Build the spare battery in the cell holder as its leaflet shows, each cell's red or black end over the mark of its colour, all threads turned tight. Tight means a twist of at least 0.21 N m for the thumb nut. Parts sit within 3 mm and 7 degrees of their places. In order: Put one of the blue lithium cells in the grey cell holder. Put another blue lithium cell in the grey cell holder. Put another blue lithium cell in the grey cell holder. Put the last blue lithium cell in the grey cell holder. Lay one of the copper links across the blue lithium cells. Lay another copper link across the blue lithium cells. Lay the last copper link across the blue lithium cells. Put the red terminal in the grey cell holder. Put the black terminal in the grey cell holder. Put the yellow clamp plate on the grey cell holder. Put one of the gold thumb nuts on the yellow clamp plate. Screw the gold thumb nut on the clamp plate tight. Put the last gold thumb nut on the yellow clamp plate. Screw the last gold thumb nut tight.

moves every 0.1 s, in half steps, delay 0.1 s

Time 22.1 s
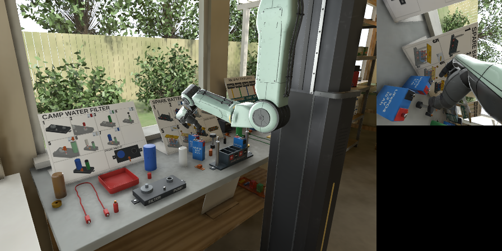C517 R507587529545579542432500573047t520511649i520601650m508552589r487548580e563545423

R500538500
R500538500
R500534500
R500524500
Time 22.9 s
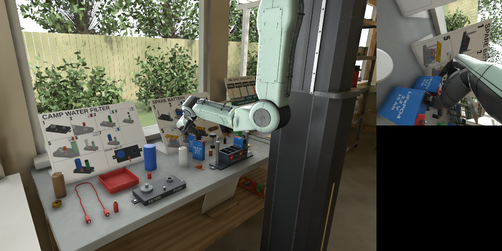C517 R507598529545579542432500573047t520511649i520601650m508552589r487548580e563545423

Rt500506500i500496500
hold
Rt500505500i500495500
Rt500504500i500495500
Rt500504500i500495500
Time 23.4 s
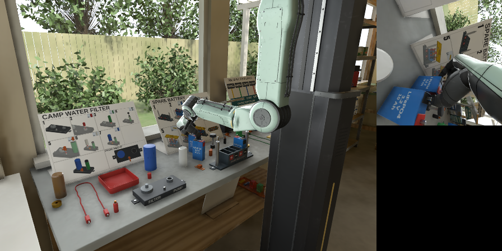C517 R507598529545579542432500573038t520517649i520596650m508552589r487548580e563545423

Rt500504500i500495500
Rt500504500i500495500
Rt499500500i500499500
Rt500507499i501492499m500500498r500500499
Rt501515497i502484497m500500496r500500496
Rt501520496i502480496
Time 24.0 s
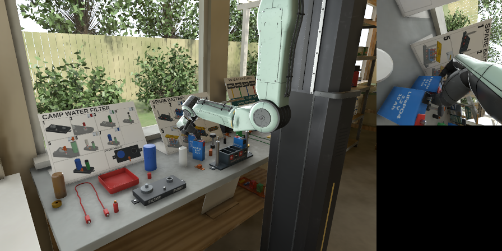C517 R507598529545579542432500573032t519520649i520591650m508552588r487548579e563545423

R500498500m500500496r500500496
R500484500t501521496i502479496m500500496r500500497
R500470500m500500496r500500497
R500464500m500500496r500501497
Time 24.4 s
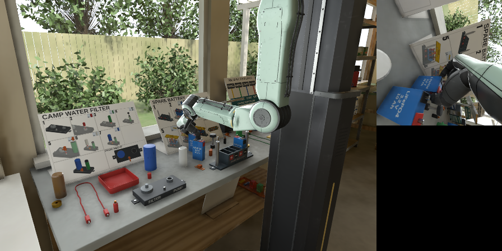C517 R507595529545579542432500573031t520521648i519590650m508553582r487549573e564545423

R500468498
R498480500m500500496r500501497
R498490500
Rm500501497r500501497
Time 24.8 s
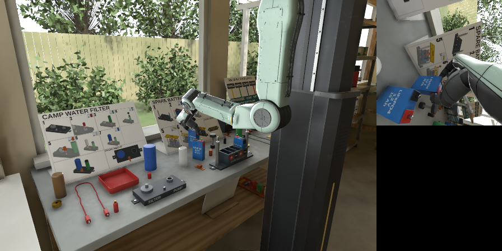C517 R507591529545579542432500573031t520521648i519590650m508553578r487550570e564545423

hold
hold
R513486494i503479496r500501499
R528474485
R544468471500502498500
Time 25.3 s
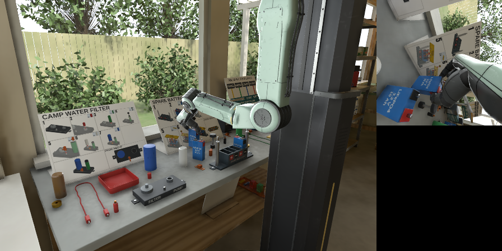C517 R509589528545579542432500573032t520521648i519590650m508554576r487551567e566545421

R558470459500504498500
R565470450
R568470442500504500500
R566472438
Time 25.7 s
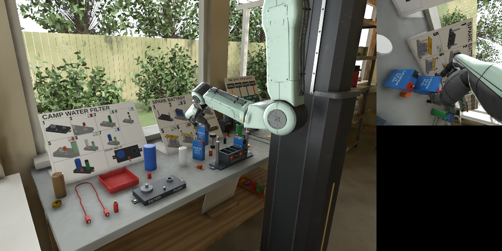C517 R520583520546579542433500574031t520521648i519590650m508554576r487551567e573543412

R565474436498504498500
R561478431
R557484433
R548498442500502498500
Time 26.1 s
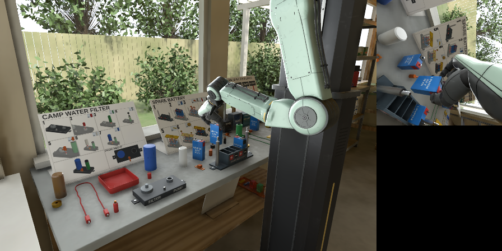C517 R536577503547579540434500575031t520521648i519590650m508554576r487551567e588535393

R536512454500504498500
R519522474
R507524493
R500516500
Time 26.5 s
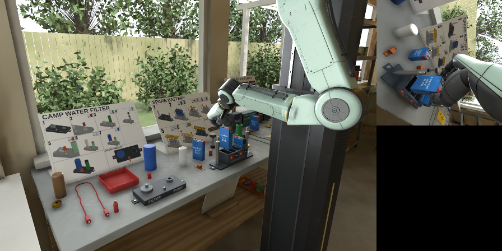C517 R542579495548578540435500576032t520521648i519590650m508554576r487551567e595531388

R498506500
hold
R500498500
hold
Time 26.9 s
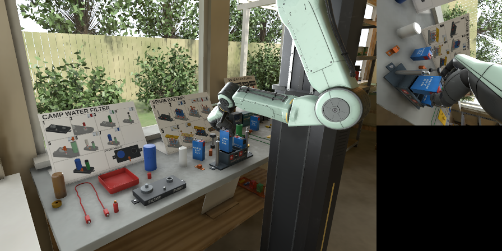C517 R542582495548578540436501576031t520521648i519590650m508554576r487551567e595532388

hold
R500502500500500502500
R500504500
R500504498
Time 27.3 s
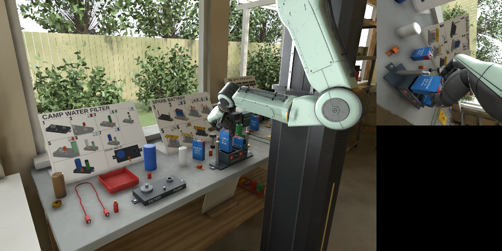C517 R542582495547579539436501576031t520521648i519590650m508554576r487551567e594531388

R500504500
R500506500
R500508500
R500514498
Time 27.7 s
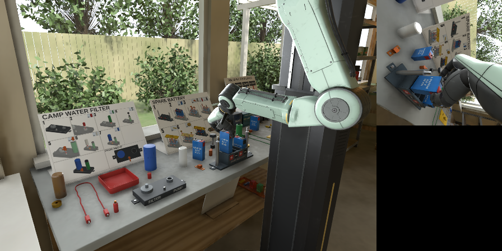C517 R542583495547579539436500576031t520521648i519590650m508554576r487551567e594531388

R500520498
R500524500
R500528500
R498528500
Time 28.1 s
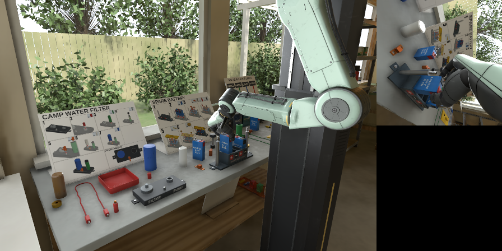C517 R543588495547579539436500576031t520521648i519590650m508554576r487551567e594532388

R498528500
R500522500
R500516498
R500512498
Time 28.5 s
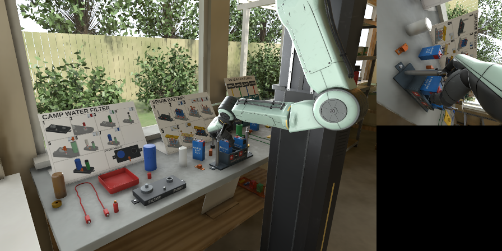C517 R542595495547579539436500577032t520521648i519590650m508554576r487551567e594532389

R500508500
hold
hold
hold
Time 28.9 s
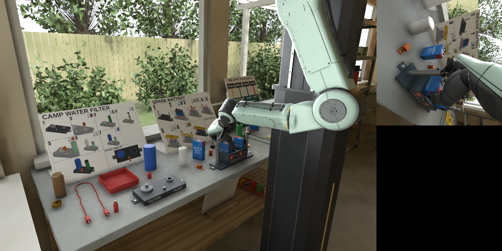C517 R542596495547579540436500576034t519520649i519592650m508554576r487551567e593532389

R500500500t500510499i501489499
Rt499500500i500499500
Rt500499500i500501500
hold
Rt501500500i500501500
Rt500499500
Rt500495500i500505500m500500501r500500501
Rt500494500m500499506r500498506
Rt500497500m500500507r500497508
Rm500500507r500497508
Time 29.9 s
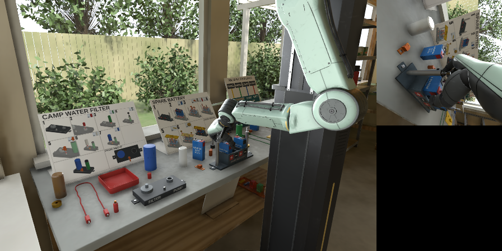C517 R542596495547579539436500576041t520514649i519597650m508553580r487550571e593532389

Rm500500507r500499506
Rm500499506r500500504
hold
R500498500
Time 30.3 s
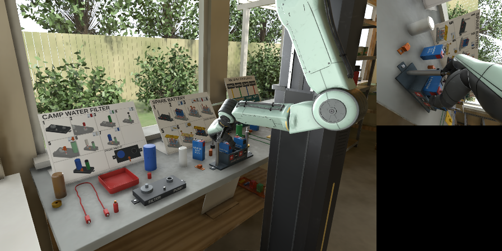C517 R542596495547579539436500576041t520514649i519597650m508552589r487548579e593532389

R500488500r500500501
R500472500
R494454501t499497500i500504500
R485440506500496500500t499496500
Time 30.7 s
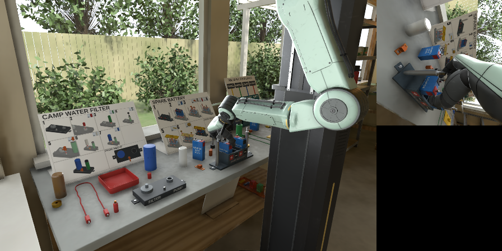C517 R542592495547579539436500576041t520514649i519598650m508552589r487548580e594532388

R464442516500490500500t500497500
R434460528500482500500
R415478535500476500500
R410490539500474500500
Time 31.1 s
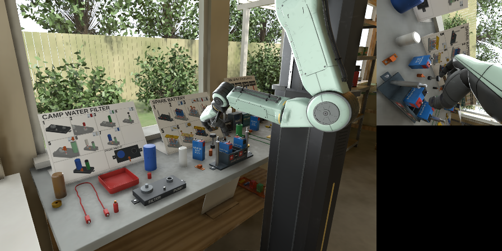C517 R531581500543579545428500569046t519511649i519601650m508552589r487548580e592534393

R417502536500476502500
R430514527500478502500
R451524518500484502500
R479530509
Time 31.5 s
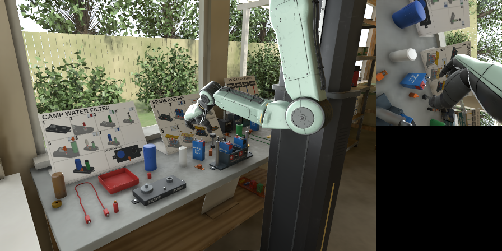C517 R513583508534579551416500555046t519511649i519601650m508552589r487548580e582541405

R496524503500498502500
R500514500
hold
hold
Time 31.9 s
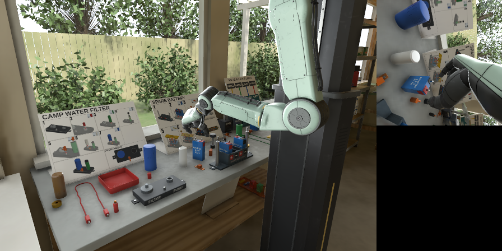C517 R512587508533579552416500554046t519511649i519601650m508552589r487548580e582541405

hold
hold
R502516500
R502530498
R502538498
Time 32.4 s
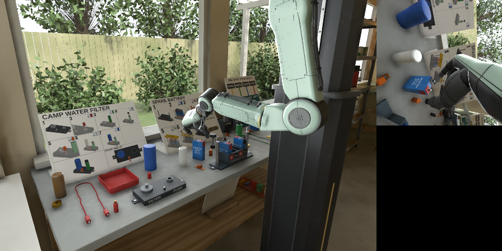C517 R512590508533579552416500554046t519511649i519601650m508552589r487548580e582541405

R500540500
R500534500
R500524500
R500514500
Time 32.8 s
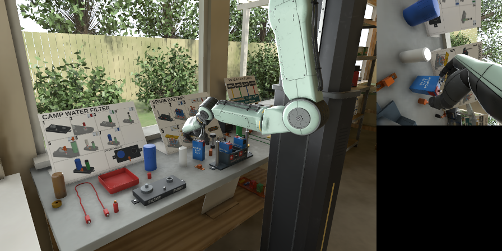C517 R512597508533579552416500554046t519511649i519601650m508552589r487548580e582541405

hold
hold
Rt500503500i500498500
Rt500506500i500495500
Rt500506500i500495500
